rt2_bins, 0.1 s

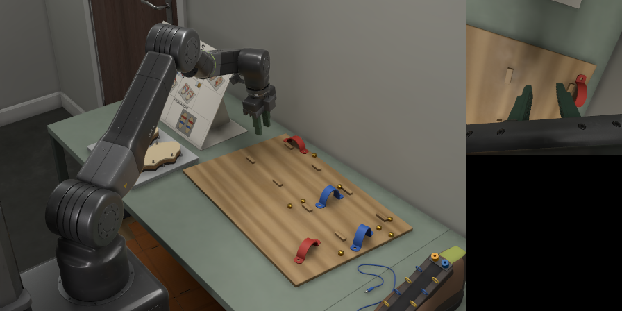R 751 261 101, 15 0 -99, 94 30 14, 35. Base. Camera -298 -968 1071, 50 66 -55, 79 -61 -1

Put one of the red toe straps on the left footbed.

0 147 120 126 131 127 111 174 128 128 128
